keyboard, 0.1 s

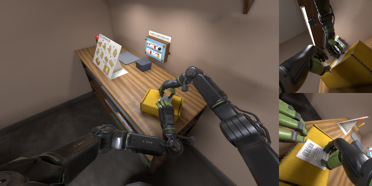R 170 497 496, 0 100 2, -89 -1 45, 31, tips 13 25 124, 21 72 126, 4 71 125, -12 73 121, -28 74 109. L 131 480 391, -17 49 86, -12 85 -51, 21, tips 15 -29 125, 21 -65 126, 4 -64 125, -12 -66 121, -27 -67 110. Base. Head 12 43. Camera 586, 0 69 73, 100 0 0

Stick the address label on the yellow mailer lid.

R> z5 thumb 0 -1 0 L> a4 r1 s8 e3 l1
